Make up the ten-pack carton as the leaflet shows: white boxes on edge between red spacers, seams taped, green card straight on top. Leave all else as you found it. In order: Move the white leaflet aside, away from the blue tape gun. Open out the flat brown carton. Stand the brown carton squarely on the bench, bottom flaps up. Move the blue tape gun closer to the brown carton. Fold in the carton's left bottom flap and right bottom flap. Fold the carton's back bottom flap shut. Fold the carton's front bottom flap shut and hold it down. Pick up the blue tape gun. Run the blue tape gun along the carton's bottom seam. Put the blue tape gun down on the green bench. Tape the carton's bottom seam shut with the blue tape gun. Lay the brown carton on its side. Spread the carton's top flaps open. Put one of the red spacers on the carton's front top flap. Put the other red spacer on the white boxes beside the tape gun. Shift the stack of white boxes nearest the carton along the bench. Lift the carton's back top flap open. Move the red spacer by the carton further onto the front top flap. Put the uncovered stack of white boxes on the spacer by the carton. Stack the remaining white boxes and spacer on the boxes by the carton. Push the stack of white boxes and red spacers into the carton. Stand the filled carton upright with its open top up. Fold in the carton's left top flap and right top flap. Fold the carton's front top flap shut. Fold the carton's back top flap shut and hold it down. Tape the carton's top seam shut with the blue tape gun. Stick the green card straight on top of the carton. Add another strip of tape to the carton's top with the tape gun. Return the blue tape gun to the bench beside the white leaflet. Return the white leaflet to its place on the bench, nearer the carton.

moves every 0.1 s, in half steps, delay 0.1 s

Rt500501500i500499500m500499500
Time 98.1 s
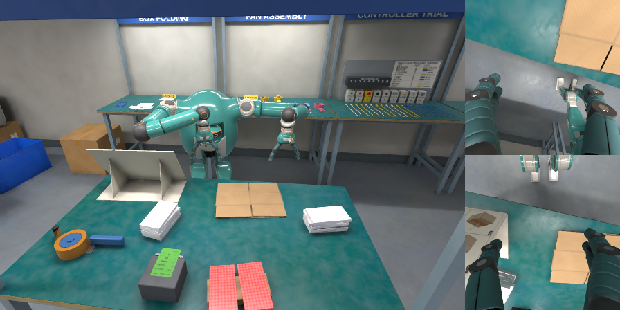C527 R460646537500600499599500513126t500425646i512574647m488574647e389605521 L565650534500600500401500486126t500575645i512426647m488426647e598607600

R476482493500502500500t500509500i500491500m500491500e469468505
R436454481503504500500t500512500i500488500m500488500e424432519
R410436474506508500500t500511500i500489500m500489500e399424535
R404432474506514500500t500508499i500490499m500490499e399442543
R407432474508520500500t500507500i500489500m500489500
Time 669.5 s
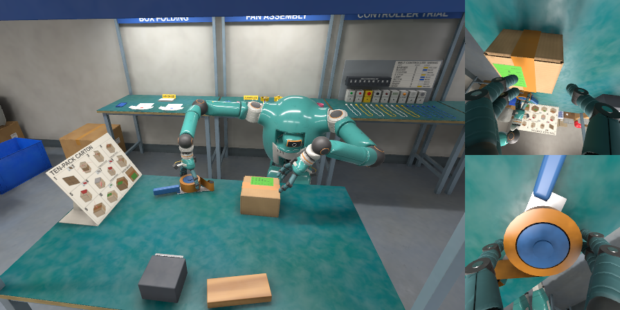C527 R439677524500600500436500577115t500433646i512565647m488566647e449598595 L548647471444581516485509402077t500548646i512453647m488454647e647623485

Ri500496500m500496500
Rt500503500i500496500m500496500
Rt500503500i500496500m500496500
Rt500503500i500496500m500496500
Rt500503500i500501500m500496500
Rt500503500m500501500
Rt500502500
Rt500507501i500492501m500493501
Rt500517501i500483501m500483501
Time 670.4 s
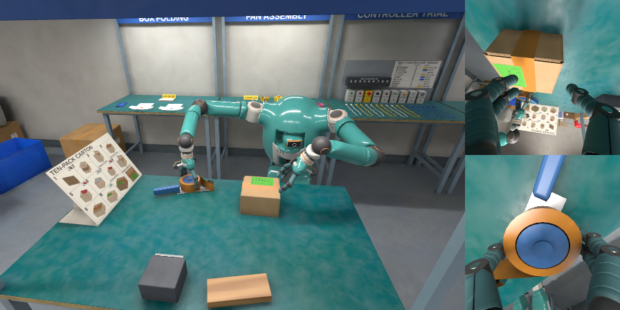C527 R439677524500600500436500577104t500440646i512561647m488561647e449598595 L548647471444581516485509402077t500548646i512453647m488454647e647623485

Rt500525501i500477501m500476501
Ri500479501m500478501
Rt500526500i500478501m500478501
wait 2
R500472500
R500442500
R500426500
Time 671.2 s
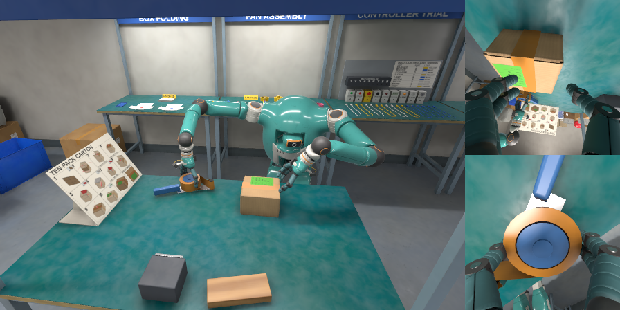C527 R439673524500600500436500577099t500442646i512558647m488558647e449598596 L548647471444581516485509402077t500548646i512453647m488454647e647623485

R500430500
R500456500
R500486500
hold
hold
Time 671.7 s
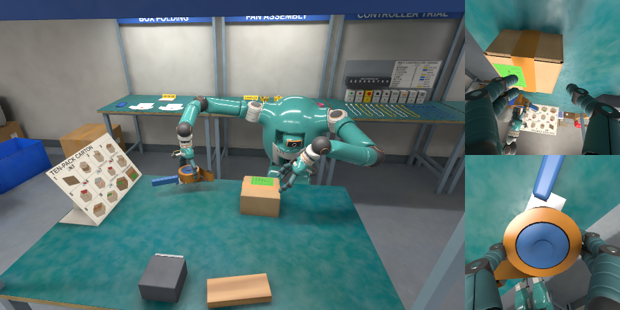C527 R439662524500600500436500577099t500442646i512558647m488558647e450594598 L548647471444581516485509402077t500548646i512453647m488454647e647623485

hold
B501498501
B502496502
B504493504
R500498500 B506489505
B508486506
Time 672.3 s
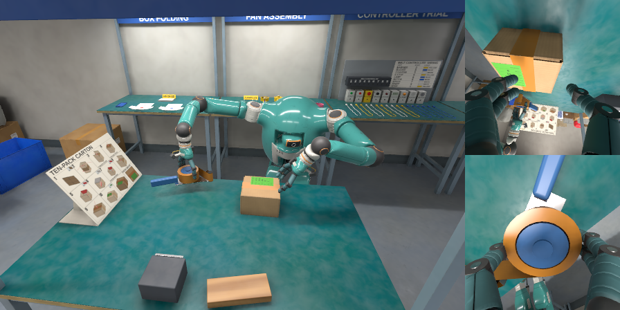C527 R437662523500600500435500576099t500442646i512558647m488558647e448594596 L547647470444581516486509401077t500548646i512453647m488454647e646623485

B509484508
B511481510
B513478511
B514476511
B515474513
